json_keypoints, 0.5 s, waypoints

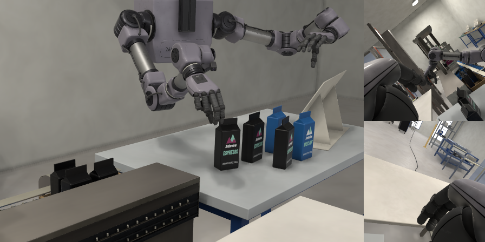R 694 -268 1027, 23 11 -97, 96 -21 20, 32, tips 15 23 124, 23 71 125, 5 70 125, -11 40 66, -27 37 59. L 452 331 1154, 15 -55 -82, -21 80 -57, 96, tips 15 12 123, 26 -106 124, 5 -106 125, -16 -106 122, -40 -102 103. Base. Camera 1784 -1059 1354, -82 51 -24, 52 85 3
{"right": {"points": [666.4, -280.8, 1143.5, 668.8, -262.8, 1022.1, 718.4, -273.4, 1032.5], "thumb": [15.1, 23.5, 123.9], "index": [22.6, 70.7, 125.3], "middle": [5.0, 70.0, 124.7], "ring": [-11.3, 39.9, 65.9], "little": [-27.0, 37.2, 59.3]}, "left": {"points": [433.7, 397.2, 1252.4, 439.5, 377.5, 1120.7, 463.6, 285.2, 1186.7], "thumb": [15.4, 12.4, 123.0], "index": [25.9, -105.5, 124.4], "middle": [5.0, -106.5, 125.0], "ring": [-16.1, -106.3, 121.9], "little": [-39.7, -102.0, 103.2]}, "base": [0.0, 0.0, 0.000]}

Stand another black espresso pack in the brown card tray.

{"right": {"points": [697.9, -223.8, 1145.7, 702.8, -207.1, 1024.2, 751.2, -222.4, 1035.1], "thumb": [15.2, 23.4, 123.9], "index": [22.9, 70.7, 125.3], "ring": [-11.4, 39.9, 66.0], "little": [-27.4, 37.2, 58.7]}, "left": {"points": [433.5, 397.3, 1252.3, 439.3, 377.8, 1120.6, 463.4, 285.4, 1186.5], "thumb": [14.6, 11.9, 123.6], "index": [26.2, -105.1, 124.8], "middle": [5.0, -105.8, 125.2], "ring": [-16.3, -106.8, 121.8], "little": [-39.8, -102.0, 103.3]}, "base": [0.0, -0.1, 0.000]}
